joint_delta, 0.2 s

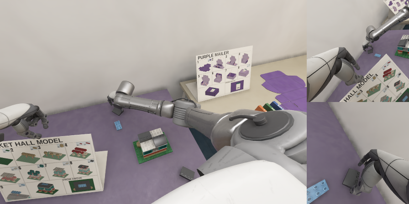R joints 39 24 -45 67 31 -47 21, 751 -161 49, 0 0 -100, 93 36 0, 50, tips 11 6 134, 16 97 136, 7 47 81, -11 43 71. L joints 75 70 -75 117 -107 47 -150, 539 142 343, 0 -1 -100, -76 65 -1, 10, tips 15 -32 135, 16 -69 135, 7 -47 80, -11 -43 72. Torso joints 822. Base. Camera 122 -41 778, 55 -36 -75, -54 -84 0

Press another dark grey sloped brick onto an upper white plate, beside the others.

R500500500499498502500501t500500500i500500500m500499499r500500500 L500500500499500500500501t500500500i500500501m500500500r500500500 B500500500
